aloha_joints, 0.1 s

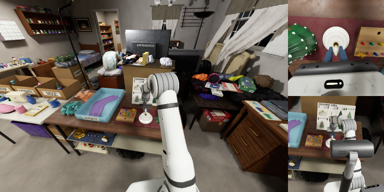R joints -3 37 91 0 53 -167, 641 32 112, -1 0 -100, 17 99 0, 21. Torso joints 426. Camera 11 138 715, 81 -12 -57, -14 -99 0
[-0.057, 0.641, 1.594, -0.003, 0.918, -2.911, 0.19, 0.426]

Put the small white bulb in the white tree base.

[-0.057, 0.646, 1.595, -0.003, 0.912, -2.911, 0.17, 0.426]
